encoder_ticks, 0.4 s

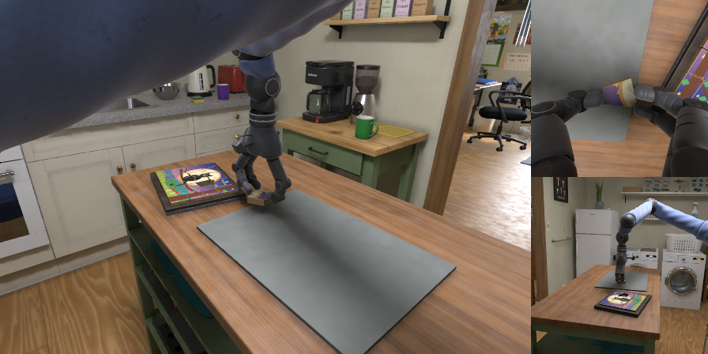R joints 116 24 -113 109 -70 18 81, 714 -34 52, 0 3 -100, -4 100 3, 43, tips 0 -34 159, 15 30 160, -15 33 161. Torso joints 583. Base. Camera 259 -584 403, 60 70 -39, 76 -65 0
3366,2317,766,3283,1254,2258,2975,43,0,-34,159,15,30,160,-15,33,161,583,0,0,2048

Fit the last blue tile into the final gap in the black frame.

3353,2263,797,3273,1254,2256,3134,29,0,-29,157,15,25,159,-15,29,159,582,0,0,2048
